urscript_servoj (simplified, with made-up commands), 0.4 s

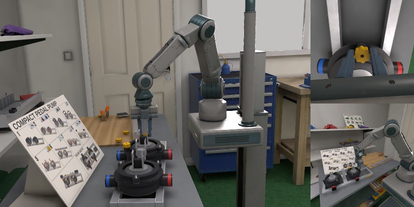R joints -71 33 -38 106 26 50 108, 421 328 975, 0 0 -100, -100 -4 0, 28. Torso joints 545. Base. Camera 434 1627 1399, -5 -97 -22, -100 6 -4
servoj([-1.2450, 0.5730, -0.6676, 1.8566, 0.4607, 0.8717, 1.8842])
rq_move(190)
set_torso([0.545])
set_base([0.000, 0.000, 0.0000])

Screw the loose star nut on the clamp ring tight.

servoj([-1.3968, 0.6554, -0.8835, 1.8649, 0.6262, 0.9247, 2.6985])
rq_move(254)
set_base([0.000, 0.000, -0.0001])
